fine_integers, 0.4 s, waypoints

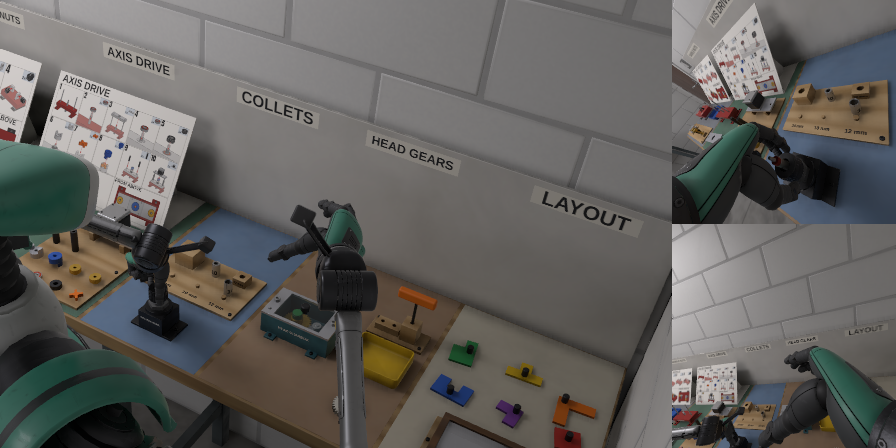R 431 -43 483, -4 85 -52, 94 21 27, 96, tips 15 -12 123, 21 106 124, 4 106 125, -13 107 122, -28 104 102. L 404 363 96, 1 1 -100, -36 -93 -1, 43, tips 16 -18 124, 23 -76 126, 6 -76 125, -10 -40 66, -22 -39 59. Base. Camera -179 -760 1148, 57 60 -57, 77 -63 10
43113,-4261,48291,-13107,-19189,-10359,9600,1495,-1206,12306,2111,10565,12424,395,10633,12532,-1255,10669,12163,-2812,10437,10222,40411,36269,9561,-30769,5722,-179,4316,1550,-1769,12408,2343,-7591,12595,587,-7580,12539,-960,-3994,6608,-2154,-3859,5950,0,0,0

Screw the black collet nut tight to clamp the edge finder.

43145,-4278,48281,-13106,-19186,-10359,9600,1492,-1200,12307,2112,10562,12425,393,10631,12533,-1256,10666,12164,-2812,10435,10223,40439,36239,9531,-30768,5759,-134,3314,1450,-2169,12408,2343,-6891,12495,587,-7080,12539,-964,-3992,6618,-2136,-3861,5958,-16,1,0
